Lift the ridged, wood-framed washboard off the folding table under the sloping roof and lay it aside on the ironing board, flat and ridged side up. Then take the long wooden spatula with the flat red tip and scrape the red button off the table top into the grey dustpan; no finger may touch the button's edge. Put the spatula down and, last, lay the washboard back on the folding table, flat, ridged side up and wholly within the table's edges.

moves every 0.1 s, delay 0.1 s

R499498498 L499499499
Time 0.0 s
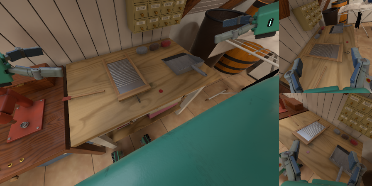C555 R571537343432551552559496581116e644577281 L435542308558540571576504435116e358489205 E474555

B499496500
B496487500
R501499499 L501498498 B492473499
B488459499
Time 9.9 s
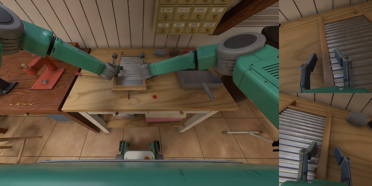C555 R507616389499557582600500501050e577544317 L458616389499557582600500501050e407523315 E500555

R501499500500500500500 L500499500500500500500
L500499499499500501500
hold
hold
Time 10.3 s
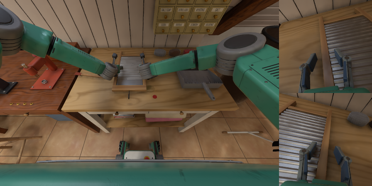C555 R507616389499557582600500501050e577544317 L458616389499557582600500501050e407524314 E500555

hold
hold
R501500495 L501500495
R502501492499500500460 L501501492499500500460
R501501492499500500460 L501501492499500500460
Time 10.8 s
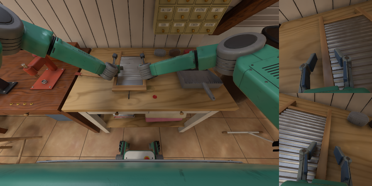C555 R507616388499557582600500501050e577544317 L458616388499557582600500502050e407523314 E500555

R501501495500500499460 L501501495499501501460
R501501498500499499460 L500501498500501501460
R502502500499500499471 L499502499500500500475
hold
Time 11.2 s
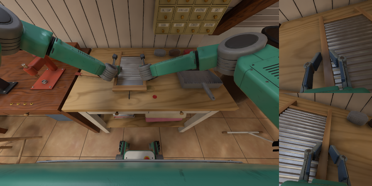C555 R508616388499557582600500501022e578544317 L458616387499557582600500501023e407523315 E500555

L500502499499500500500
hold
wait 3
R501498499 L500498499
R501494499 L501494499
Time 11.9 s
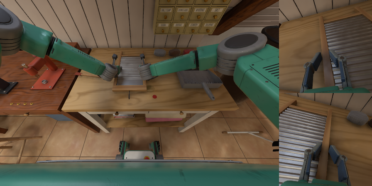C555 R507616388499557582600500501022e577544317 L458616387499557582600500501023e407523315 E500555

R501485497 L501486497
R501475495 L501475495
R501467489 L500467489
R501464482 L501464483
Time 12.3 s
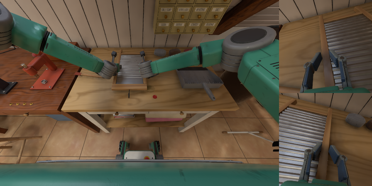C555 R508610386499558582600500501023e579540317 L458610385499558582600500501023e406519313 E500555

R501460475 L501459475
R501457470 L501456470e491465487
R501455467 L500455467e492465485
R501455467 L501455467e491465483
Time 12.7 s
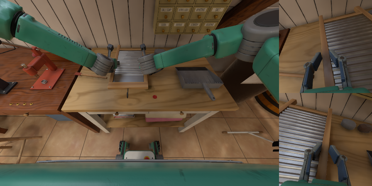C555 R508594375499558582600500501023e584530316 L458594375499558582600500501023e401507308 E500555

R501456467 L500456467e490467481
R501456467 L500456467e491468479
R501457468 L500457468e491469478
R501459470 L500459470
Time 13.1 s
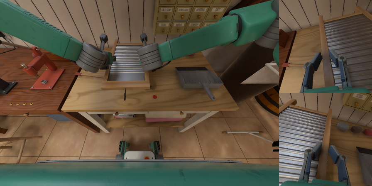C555 R508577362499558582600500501023e588518314 L458577361499558582600500501023e397492300 E500555

R501468476 L500467476
R501477483 L501477483
R501488492 L501487492
hold
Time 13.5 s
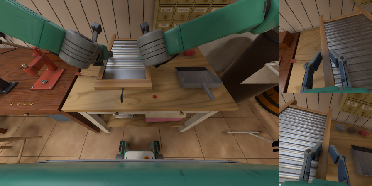C555 R508565354499558582600500501023e589510312 L458566353499558582600500501023e394482293 E500555

R501498499
hold
hold
B495503504
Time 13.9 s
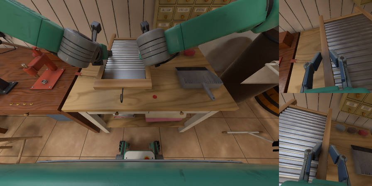C555 R508565354499558582600500501023e589509312 L458565353499558582600500501023e394482292 E500555

B485507511
B473512520
B463516528
B453521535
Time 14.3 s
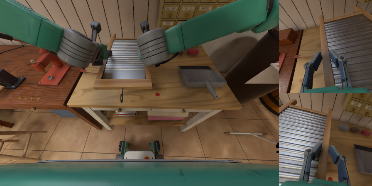C555 R507565353499558581600500501023e589509312 L458565353499558582600500501023e394481294 E500555

B446524540
B440525544
B437526546
B436526547
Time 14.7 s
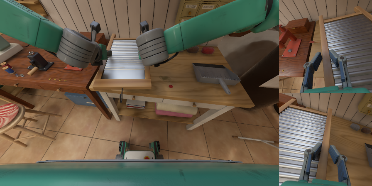C555 R507565353499558582600500501023e592509313 L458565353499558582600500501023e396482296 E500555

B438525547
B441524544
B447522540
B455520534
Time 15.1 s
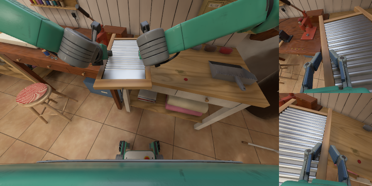C555 R508565354500558582600500501023e593509314 L459565353500557582600499501023e397482297 E500555

B464516527
B474512519
B486506511
B496503506
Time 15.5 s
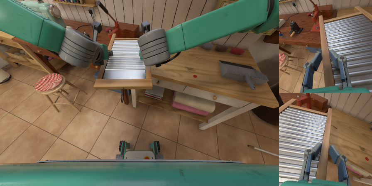C555 R509565354500558582600500501023e592509313 L459565353500557582600499501023e397482294 E500555

B502505509
B505512518
B507520528
B509528538
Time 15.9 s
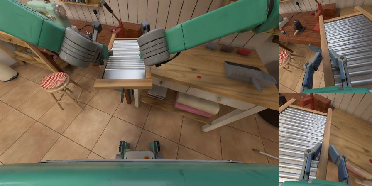C555 R507565354499558582600501501023e589509311 L458565353499558582600501501023e394481293 E500555

B510534548
B511539557
B512543564
B513547570
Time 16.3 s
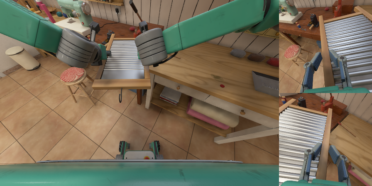C555 R506565353499558582600500501023e591509309 L457565353499558582600500501023e395482293 E500555

B514551576
B514554580
B514556583
B515558585
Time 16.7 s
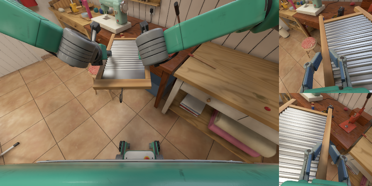C555 R507565353499558582600500501023e593509308 L457565353499558582600500501023e397482294 E500555

B515558586
B515558585
B514556583
B514553579
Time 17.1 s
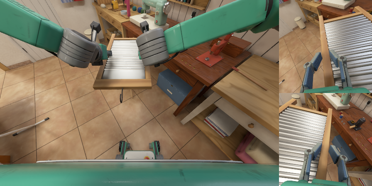C555 R508565353499558582600500501023e594509308 L458565353499558582600500501023e399482294 E500555

B513550574
B513546568
B512542562
B510536554
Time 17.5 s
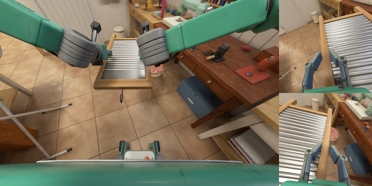C555 R508565353500558582600500501023e594509309 L458565353500557582600499501023e399481293 E500555

B508530545
B507524536
B506517526
B503510516
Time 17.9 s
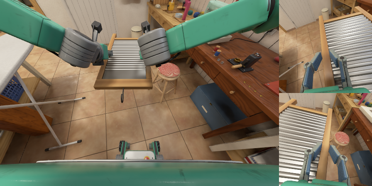C555 R509565353500558582600500501023e592509312 L459565353500557582600499501023e397481292 E500555

B502504507
B504501505
B511499510
B518499517
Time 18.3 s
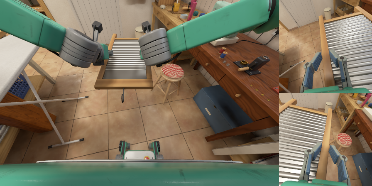C555 R509565354499558582600500501023e591509311 L459565353499557582600500501023e396481293 E500555

R498499501 L498500501500500500500 B526500524
B532501531
B539500538
B545500544
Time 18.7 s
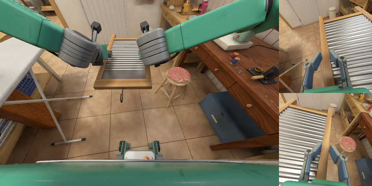C555 R508565354499558582600500501023e590509309 L458565353499557582600500501023e395482292 E500555

L500498499 B551500549
B556501554
B561501560
B565502564
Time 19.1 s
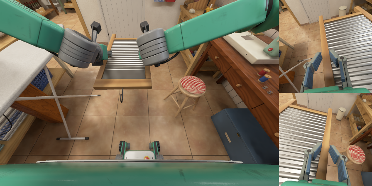C555 R508565354499558582600500501023e590509307 L458565353499557582600500501023e395482292 E500555

B568502567
B571502570
B574502573
B576503575
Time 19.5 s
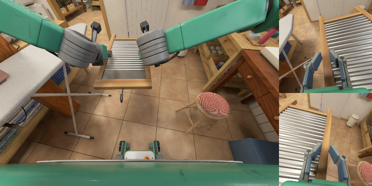C555 R508565354499558582600500501023e590509306 L458565353499557582600500501023e395482291 E500555

B577503576
B577503575
B576503574
B576503574
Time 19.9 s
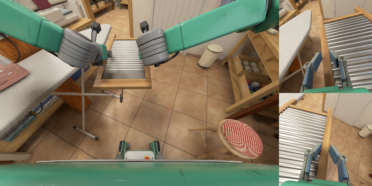C555 R507565354499558582600500501023e590509305 L458565353499557582600500501023e395482291 E500555

B573502573
B571502570
B568502567
B565502563
